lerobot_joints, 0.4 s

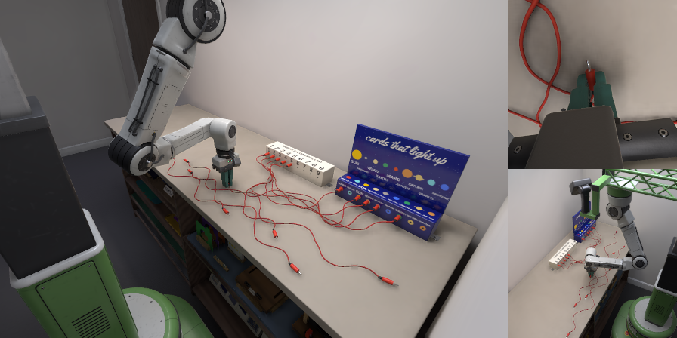R joints 7 -38 -32 123 -19 -90 -72, 460 102 14, 0 -1 -100, 100 3 0, 10. Torso joints 585. Base. Camera -31 -629 576, 57 66 -50, 76 -65 0
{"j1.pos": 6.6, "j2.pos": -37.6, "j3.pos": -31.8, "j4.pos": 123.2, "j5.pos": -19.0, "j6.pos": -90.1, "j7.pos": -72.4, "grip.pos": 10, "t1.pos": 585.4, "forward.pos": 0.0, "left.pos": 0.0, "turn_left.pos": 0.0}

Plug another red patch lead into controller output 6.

{"j1.pos": 10.8, "j2.pos": -38.0, "j3.pos": -35.2, "j4.pos": 130.0, "j5.pos": -20.8, "j6.pos": -97.0, "j7.pos": -68.2, "grip.pos": 0, "t1.pos": 585.7, "forward.pos": 0.1, "left.pos": 0.0, "turn_left.pos": 0.0}
